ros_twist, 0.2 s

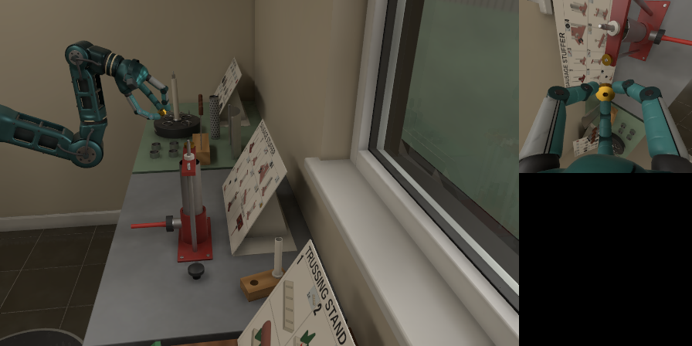R 584 -114 387, 57 -11 -82, -63 58 -52, 24, tips 0 -20 152, 18 10 152, -17 10 152. Base. Camera 328 -1261 766, 40 80 -45, 90 -44 1

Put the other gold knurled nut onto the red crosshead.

twist: {linear: {x: 0.009, y: -0.210, z: -0.044}, angular: {x: 0.02, y: 0.40, z: -0.07}}
gripper: {position: 0.009}
thumb: {thumb_x: 0.000, thumb_y: 0.000, thumb_z: 0.000}
index: {index_x: 0.000, index_y: 0.000, index_z: 0.000}
middle: {middle_x: 0.000, middle_y: 0.000, middle_z: 0.000}
cmd_vel: {linear: {x: 0.000, y: 0.000}, angular: {z: 0.00}}
